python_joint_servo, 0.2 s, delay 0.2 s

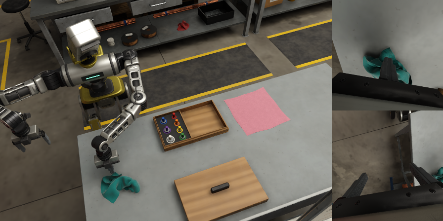R joints 112 71 -92 107 -77 105 -142, 390 -340 212, 0 0 -100, 0 100 0, 110. L joints 83 -1 -86 54 -106 84 -126, 561 -32 55, 17 -1 -98, 3 100 0, 0. Torso joints 365. Base. Camera 1214 143 1238, -61 13 -78, 30 95 -8
right.servo_j([1.951, 1.231, -1.613, 1.871, -1.351, 1.832, -2.473])
right.gripper.move(0.110)
left.servo_j([1.452, -0.023, -1.495, 0.951, -1.854, 1.460, -2.196])
left.gripper.move(0.000)
torso.move(0.365)
base.move(0.000, 0.000, 0.000)

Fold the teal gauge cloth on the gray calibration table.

left.servo_j([1.458, -0.026, -1.479, 0.932, -1.856, 1.485, -1.968])
left.gripper.move(0.011)
